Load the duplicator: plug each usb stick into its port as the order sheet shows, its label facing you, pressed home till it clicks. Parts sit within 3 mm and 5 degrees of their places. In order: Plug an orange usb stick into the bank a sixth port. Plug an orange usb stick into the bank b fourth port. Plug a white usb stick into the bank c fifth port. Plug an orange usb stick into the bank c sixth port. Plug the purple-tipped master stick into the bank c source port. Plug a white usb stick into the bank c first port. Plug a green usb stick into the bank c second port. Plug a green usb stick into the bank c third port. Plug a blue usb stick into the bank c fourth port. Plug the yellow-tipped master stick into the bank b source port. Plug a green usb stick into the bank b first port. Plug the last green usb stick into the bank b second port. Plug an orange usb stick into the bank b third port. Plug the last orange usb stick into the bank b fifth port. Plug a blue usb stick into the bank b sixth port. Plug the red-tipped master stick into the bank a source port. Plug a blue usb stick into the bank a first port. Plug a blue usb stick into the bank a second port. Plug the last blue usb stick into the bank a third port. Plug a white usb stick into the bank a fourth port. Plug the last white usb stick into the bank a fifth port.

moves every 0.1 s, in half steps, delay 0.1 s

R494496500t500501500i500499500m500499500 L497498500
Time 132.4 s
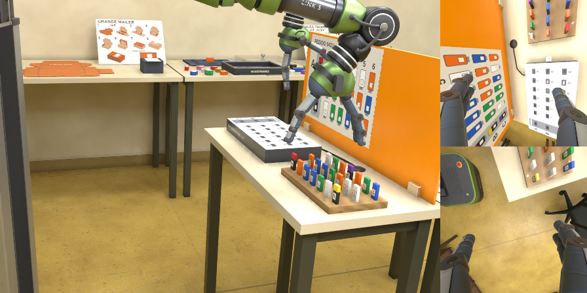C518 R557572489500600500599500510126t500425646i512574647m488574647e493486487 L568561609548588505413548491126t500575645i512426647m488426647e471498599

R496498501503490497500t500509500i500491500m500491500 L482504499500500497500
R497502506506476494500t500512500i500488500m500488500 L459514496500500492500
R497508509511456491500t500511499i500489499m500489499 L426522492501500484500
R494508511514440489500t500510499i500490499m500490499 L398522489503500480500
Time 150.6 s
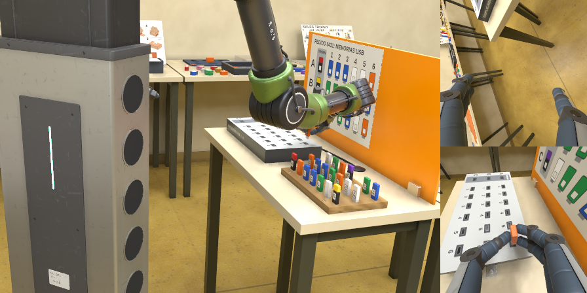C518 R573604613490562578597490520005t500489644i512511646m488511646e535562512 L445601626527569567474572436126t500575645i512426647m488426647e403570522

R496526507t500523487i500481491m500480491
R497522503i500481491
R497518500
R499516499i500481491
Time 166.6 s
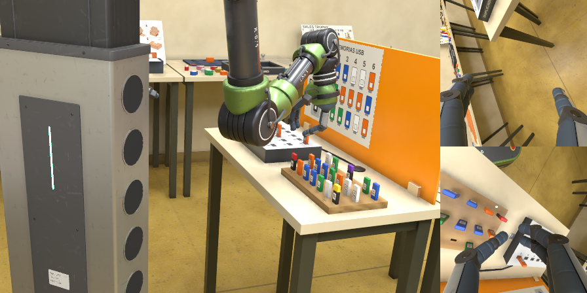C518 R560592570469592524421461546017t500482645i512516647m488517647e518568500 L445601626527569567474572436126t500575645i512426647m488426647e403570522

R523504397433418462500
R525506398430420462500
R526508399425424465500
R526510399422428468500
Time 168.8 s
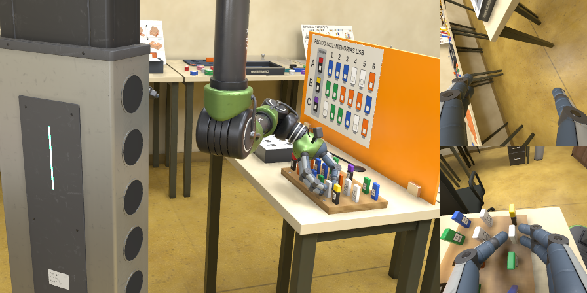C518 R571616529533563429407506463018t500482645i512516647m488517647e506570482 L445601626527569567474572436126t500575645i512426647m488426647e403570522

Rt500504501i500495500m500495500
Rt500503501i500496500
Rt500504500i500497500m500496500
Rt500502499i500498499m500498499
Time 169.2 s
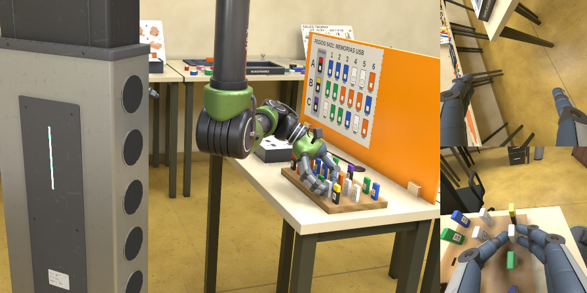C518 R571617529533563429407506463009t500486646i512512647m488512647e506570482 L445601626527569567474572436126t500575645i512426647m488426647e403570522

Rt500505498i500496499m500496499
Rt500508497i500493498m500494498
R500496497t500508497m500494498
R500484497m500493497
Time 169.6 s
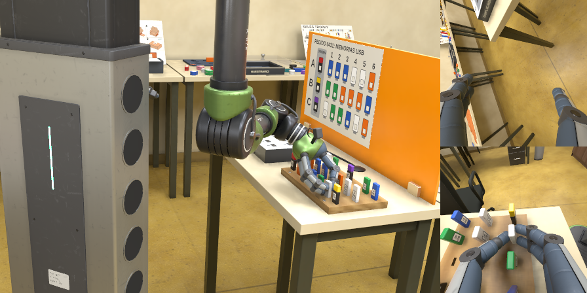C518 R571617529532563429407506463005t500488645i512510646m488511646e506570482 L445601626527569567474572436126t500575645i512426647m488426647e403570522

R500468497i500494497
R500446500
R499428499m500494498
R499414499
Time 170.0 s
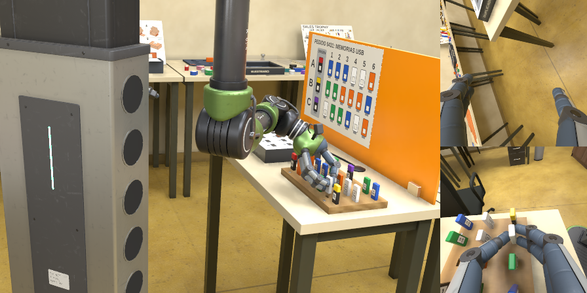C518 R571613529532563429407506463005t500488645i512510646m488510646e506570482 L445601626527569567474572436126t500575645i512426647m488426647e403570522

R499408499
R497408503504502501500
R494414509513508504500
R489430523530518510500
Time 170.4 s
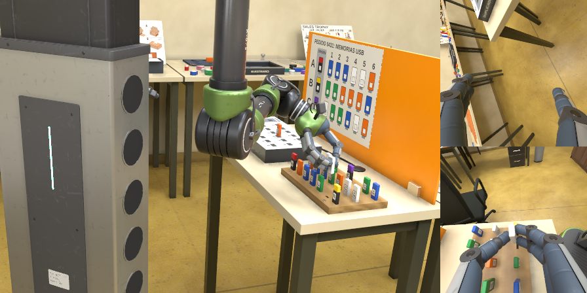C518 R571599529532563430407506463005t500488645i512510646m488510646e506570482 L445601626527569567474572436126t500575645i512426647m488426647e403570522

R482448538547530515500
R476464555561544521500
R471474567570554526500
R469480574572562529500
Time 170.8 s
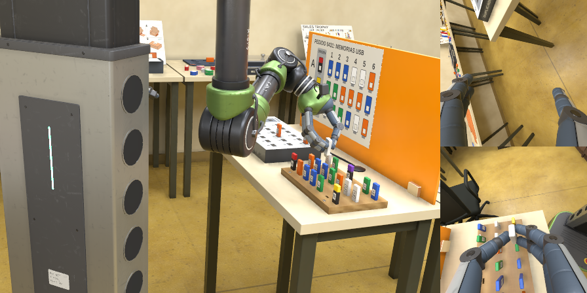C518 R569590535519579442403506477005t500488645i512510646m488510646e508570487 L445601626527569567474572436126t500575645i512426647m488426647e403570522

R468484578574568531500
R467486579575570529500
R467488579577570528500
R467490579575570529500
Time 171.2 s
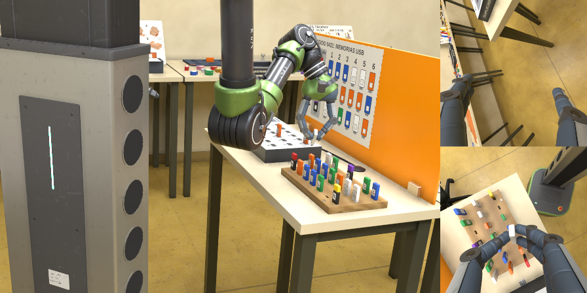C518 R563588548490597477401492512005t500488645i512510646m488510646e513569495 L445601626527569567474572436126t500575645i512426647m488426647e403570522

R468492578575574532500
R470496579570578538500
R471498581563584545500
R474498581554588553500
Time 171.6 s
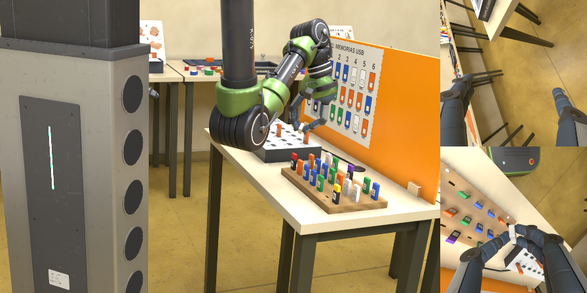C518 R557587562474593525416466541005t500488645i512510646m488510646e513570493 L445601626527569567474572436126t500575645i512426647m488426647e403570522

R475500582546590559500
R477502581534590565500
R478502579525590569500
R479504578513588572500
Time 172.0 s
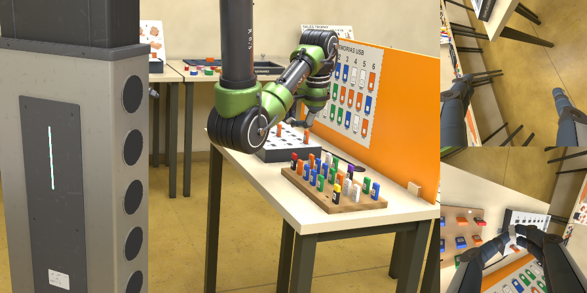C518 R553587577470573562457432559005t500488645i512510646m488510646e513570492 L445601626527569567474572436126t500575645i512426647m488426647e403570522

R479504578505586575500
R479506578495582576500
R479506578488578578500
R479506575481572579500
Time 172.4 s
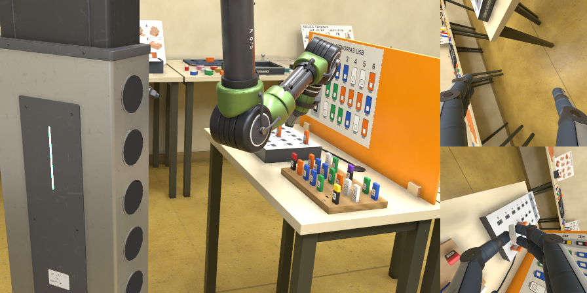C518 R550587590478558578516423562005t500488645i512510646m488510646e514570494 L445601626527569567474572436126t500575645i512426647m488426647e403570522

R479508575478568582500
R479508572475566582500
R478510571475562582500
R478514565475556579500
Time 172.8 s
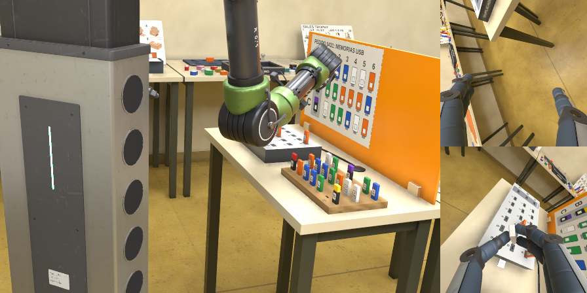C518 R548588602484559579568449552005t500488645i512510646m488510646e519568500 L445601626527569567474572436126t500575645i512426647m488426647e403570522

R481522560477548572500
R485538544481536557500
R490556530488524538500
R493564516493512521500
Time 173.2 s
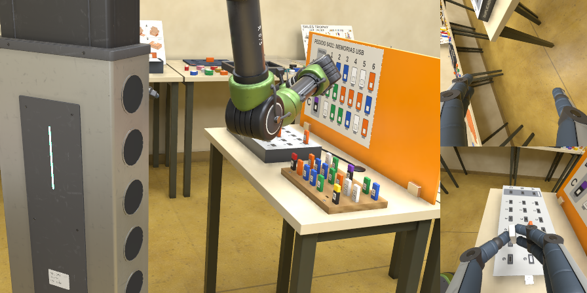C518 R545592612481562576594488533005t500488645i512510646m488510646e522567506 L445601626527569567474572436126t500575645i512426647m488426647e403570522

R496564507
R497552500
R499538499
R499522499
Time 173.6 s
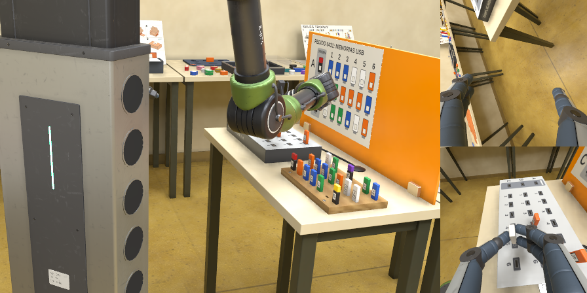C518 R544601614479563575596498528005t500488645i512510646m488510646e522566507 L445601626527569567474572436126t500575645i512426647m488426647e403570522

hold
R499504499
hold
Rt500506498i500493498m500493497
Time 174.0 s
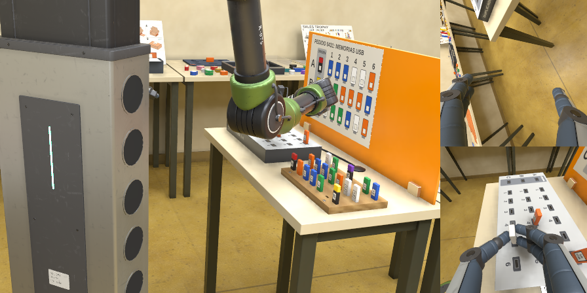C518 R544604614479563575596498528005t500488645i512510646m488510646e522566507 L445601626527569567474572436126t500575645i512426647m488426647e403570522

hold
Rt500509496i500491496m500491496
R500508500499500504500t500517492i500485493m500485493
R500516503497500509500t500524487i500480490m500480490
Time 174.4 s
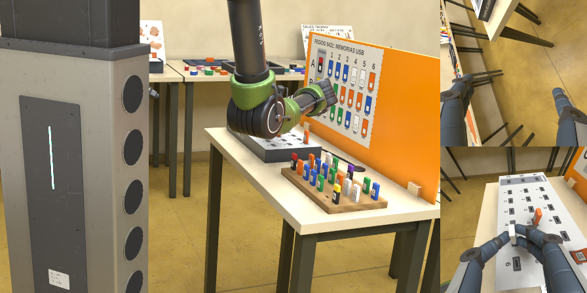C518 R544605614480563575596498528005t500488645i512509646m488510646e522566507 L445601626527569567474572436126t500575645i512426647m488426647e403570522

R500518503i500480490
R500516503497500506500m500480490
R500514500
R500516500
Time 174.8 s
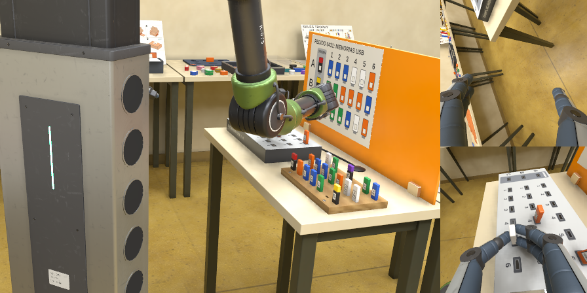C518 R544607615477563574596502528003t500489644i512509646m488509646e524566508 L445601626527569567474572436126t500575645i512426647m488426647e403570522

R499520499
R497526497
R497526497
hold
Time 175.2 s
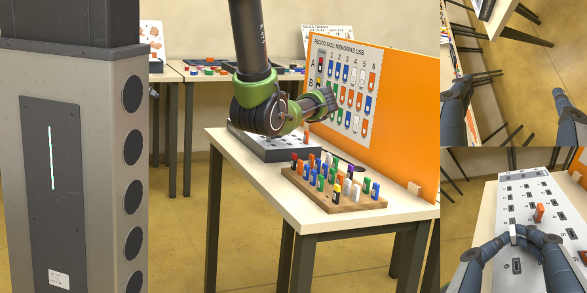C518 R544609615477563575596502528003t500489644i512509646m488510646e524565509 L445601626527569567474572436126t500575645i512426647m488426647e403570522

R497510497
R499496496
hold
hold
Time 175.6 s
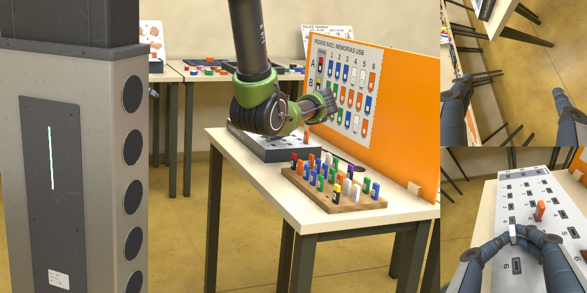C518 R544610615477563574596502528003t500489644i512509646m488510646e524566509 L445601626527569567474572436126t500575645i512426647m488426647e403570522

hold
hold
Rt500512495i500489495m500489495
Rt500499500i500499500m500499500
Rt500499500i500501500m500501500
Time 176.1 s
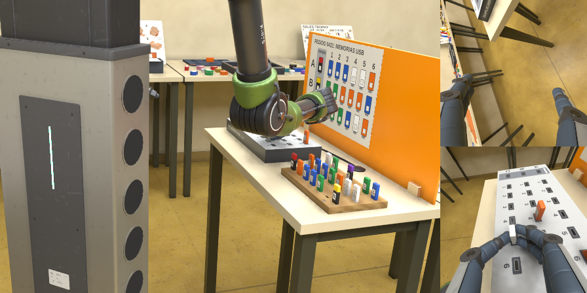C518 R544610615477563574596502528003t500489644i512509646m488510646e524566509 L445601626527569567474572436126t500575645i512426647m488426647e403570522

R499494499t500498500i500503500m500502500
R499482499t500497500i500504500m500503500
R499466499
R499444499i500503500m500503500
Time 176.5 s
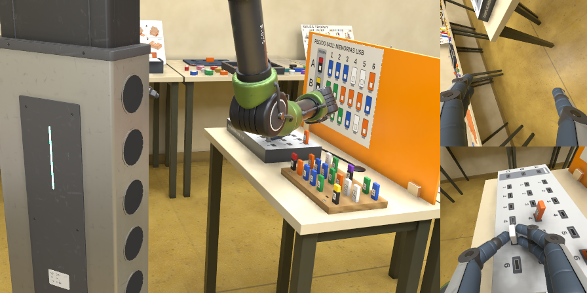C518 R544609615477563574596502528009t500486645i512512646m488513646e524566508 L445601626527569567474572436126t500575645i512426647m488426647e403570522

R500428497501498496500t500499500i500503500
R500430492506488483500t500498500i500503500m500502500
R503442483512476467500m500502500
R504458476517464452500t500498501
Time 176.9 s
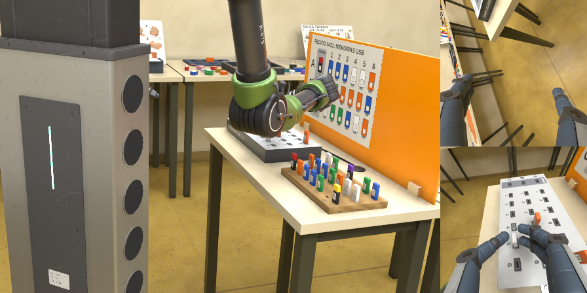C518 R544600615477563574596500530015t500484645i512516646m488515646e523566508 L445601626527569567474572436126t500575645i512426647m488426647e403570522

R504470470519452443500
R505478466521442436500
R505484460522436432500
R505488458525432429500
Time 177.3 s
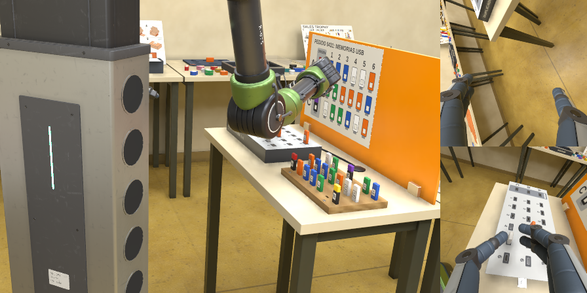C518 R545594611478562575582470549018t500482646i512517646m488517646e523566507 L445601626527569567474572436126t500575645i512426647m488426647e403570522

R505490455529428428500
R505492452528424426500
R505492452525418426500
R505494449516414426500
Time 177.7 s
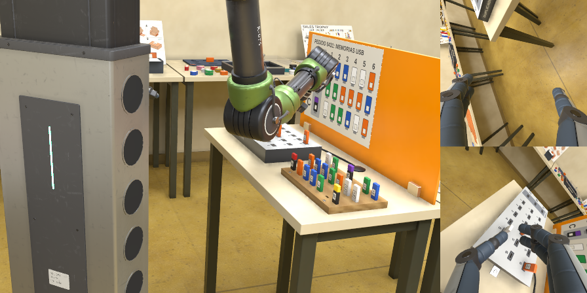C518 R546593604473560575540436565018t500482646i512517646m488517646e520567504 L445601626527569567474572436126t500575645i512426647m488426647e403570522

R508492449508408429500
R509494448498406431500
R509496448490402434500
R512496448480400435500
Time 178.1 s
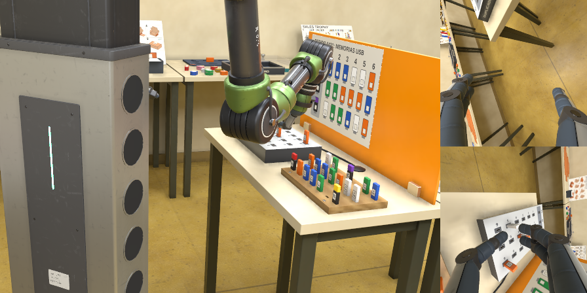C518 R547592596464568564479427565018t500482646i512517646m488517646e519568503 L445601626527569567474572436126t500575645i512426647m488426647e403570522

R514496446468400438500
R515496448457402441500
R517498449444406445500
R518500448433412454500
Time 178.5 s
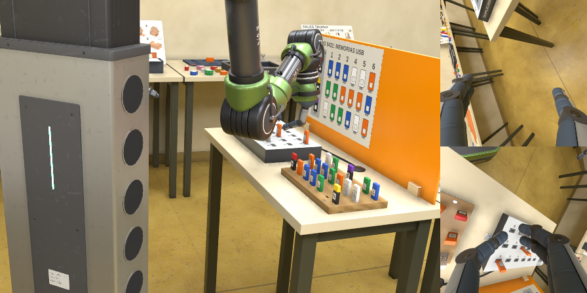C518 R549592587464587533426452547018t500482646i512517646m488517646e519567506 L445601626527569567474572436126t500575645i512426647m488426647e403570522

R519502449425418460500
R521504450421426467500
R522506452419432471500
R522510452422436471500
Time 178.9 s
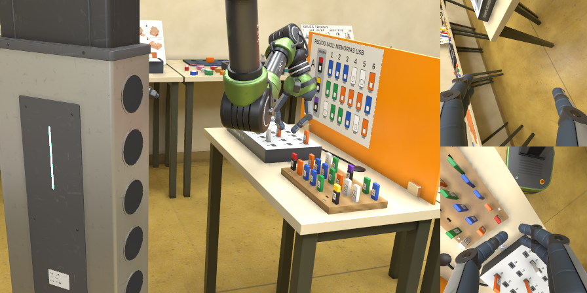C518 R553593578482597483403485517018t500482646i512517646m488517646e518565514 L445601626527569567474572436126t500575645i512426647m488426647e403570522

R522512455429438469500
R519516457433440471500
R517522463439446474500
R512536470449456478500
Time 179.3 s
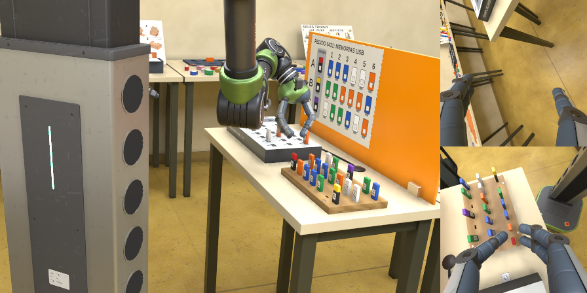C518 R557595570510582444401501485018t500482646i512517646m488517646e514565516 L445601626527569567474572436126t500575645i512426647m488426647e403570522

R511550477462468482500
R507568484476480487500
R503578491
R501578496
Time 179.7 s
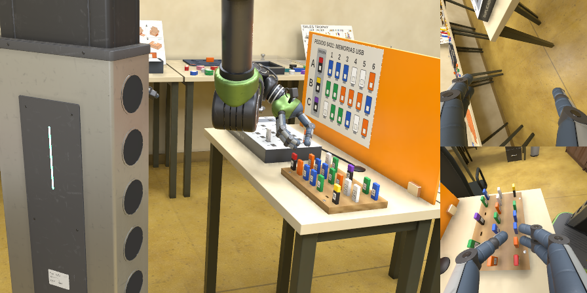C518 R559601566531564430407506464018t500482646i512517646m488517646e512566513 L445601626527569567474572436126t500575645i512426647m488426647e403570522

R500570497
R500556497
R499540499
R499524499
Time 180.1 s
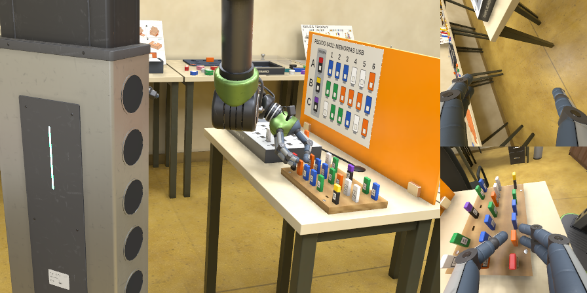C518 R560613565533562429407506463018t500482646i512517646m488517646e512566514 L445601626527569567474572436126t500575645i512426647m488426647e403570522

hold
hold
hold
hold
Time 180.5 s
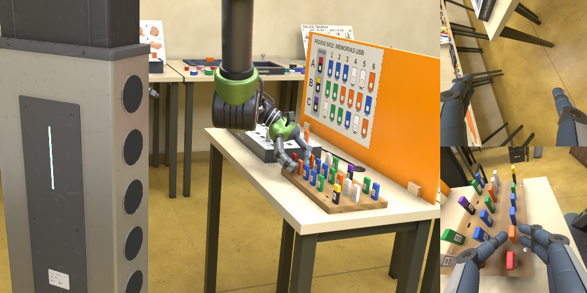C518 R560616565533563429407506463018t500482646i512517646m488517646e512565514 L445601626527569567474572436126t500575645i512426647m488426647e403570522

hold
R501502499t500501500
Rt500504498i500498499m500498499
R501502499t500504500i500497500m500497500
Rt500504500i500496500m500496500
Rt500503501i500496501
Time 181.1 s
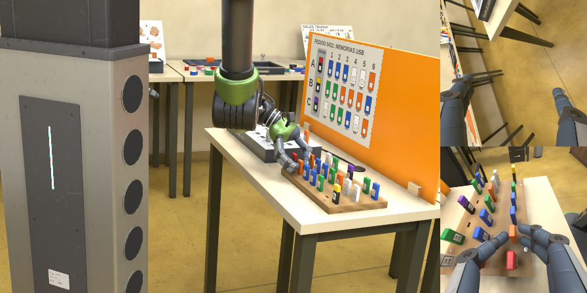C518 R560617565533563429407506463014t500485645i512515646m488515646e512565514 L445601626527569567474572436126t500575645i512426647m488426647e403570522

Rt500504500i500496500m500496500
Rt500501500i500499500m500499500
Rt500505498i500497498m500497499
Rt500507497i500495498m500495498
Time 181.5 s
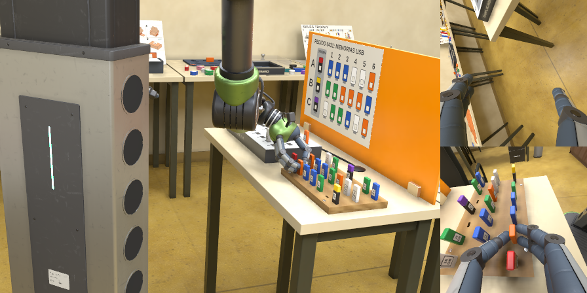C518 R560617565533563429407506463007t500488646i512512647m488512646e512565515 L445601626527569567474572436126t500575645i512426647m488426647e403570522

R500498497t500508497i500494498m500494498
R500484497t500507497
R500468497i500494498m500493498
R499444499
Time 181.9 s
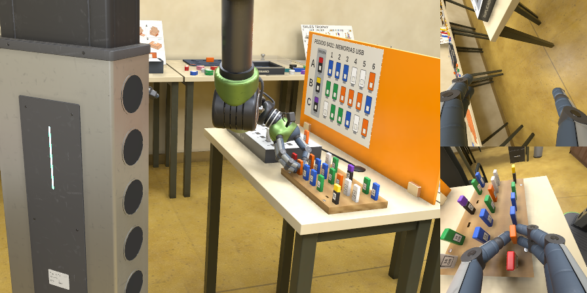C518 R560616565533563429407506463005t500490645i512511646m488512646e512565514 L445601626527569567474572436126t500575645i512426647m488426647e403570522

R499426499
R499414499
R499408499
R499410499504504501500
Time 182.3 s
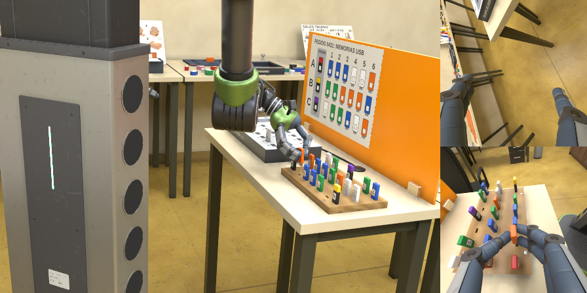C518 R560606565533563430408506462005t500490645i512511646m488511646e512566513 L445601626527569567474572436126t500575645i512426647m488426647e403570522

R497416503511510506500
R494434509526522511500
R492452514540534517500
R487468518550546521500
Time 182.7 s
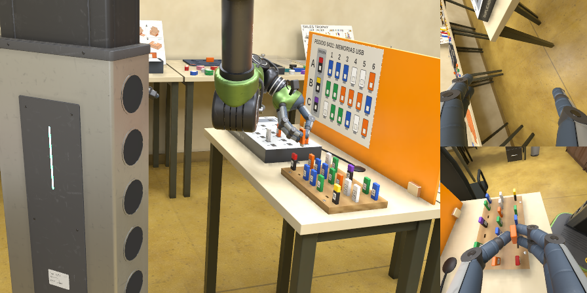C518 R559593566528568432406506467005t500490645i512511646m488511646e512566513 L445601626527569567474572436126t500575645i512426647m488426647e403570522

R486476523555552524500
R483480526564552524500
R483480528572550521500
R482484530581552521500
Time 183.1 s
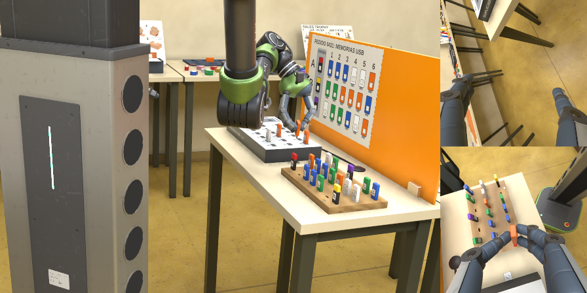C518 R557589570503587451400500493005t500490645i512511646m488511646e515565516 L445601626527569567474572436126t500575645i512426647m488426647e403570522

R480486531585558525500
R480488534584568532500
R482490536581578540500
R483494537573586549500
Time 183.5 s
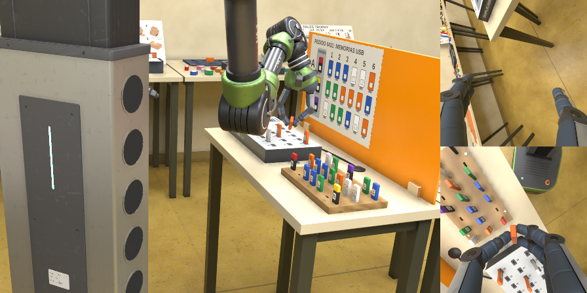C518 R553588576483598497404484521005t500490645i512511646m488511646e517566509 L445601626527569567474572436126t500575645i512426647m488426647e403570522

R486496537564594555500
R488498538553598560500
R489498537542600566500
R490500538529598570500
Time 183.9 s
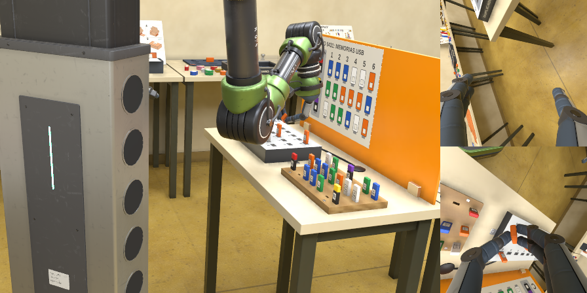C518 R550587584468583545432447550005t500490645i512511646m488511646e516568501 L445601626527569567474572436126t500575645i512426647m488426647e403570522

R492502537520598573500
R493504538509596576500t500506498m500493497
R492504537501592576500
R493504535491588578500
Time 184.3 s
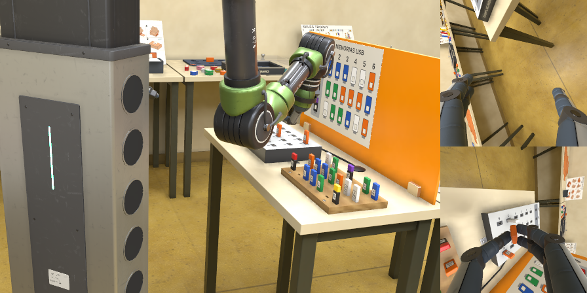C518 R549587591472563572490423563005t500490645i512511646m488511646e516569496 L445601626527569567474572436126t500575645i512426647m488426647e403570522

R495506534484582579500
R496508533478574579500
R496508530474566578500
R496510527472560577500
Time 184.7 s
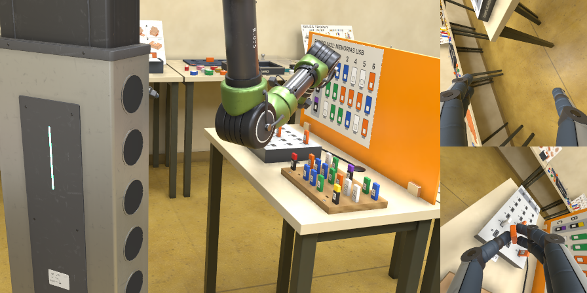C518 R548588597482558580550436558005t500489645i512511646m488511646e517569498 L445601626527569567474572436126t500575645i512426647m488426647e403570522

R496510524474554572500
R495514523475550568500
R495518520481544562500
R496536516485536550500
